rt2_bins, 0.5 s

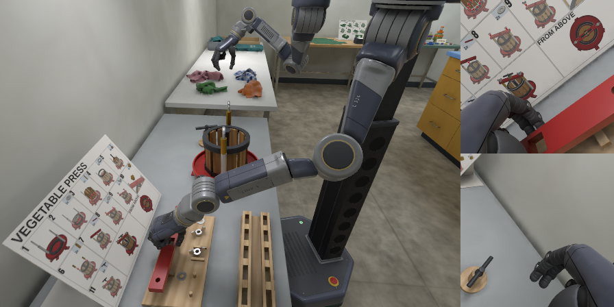R 341 -460 363, 0 0 -100, 99 12 0, 46, tips 15 16 124, 24 77 125, 7 77 125, -10 40 66, -22 39 60. L 623 240 53, 0 0 -100, -97 25 0, 31, tips 15 -25 124, 24 -70 125, 6 -70 125, -10 -40 61, -21 -40 55. Base. Camera 548 718 666, -17 -82 -55, -98 19 1

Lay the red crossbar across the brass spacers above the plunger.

0 128 128 128 128 128 128 133 128 128 128 128 128 128 128 128 128 128 128 128 128 128 128 107 81 191 128 128 128 213 128 128 128 128 128 128 128 128 128 128 127 126 128 127 126 128 128 128
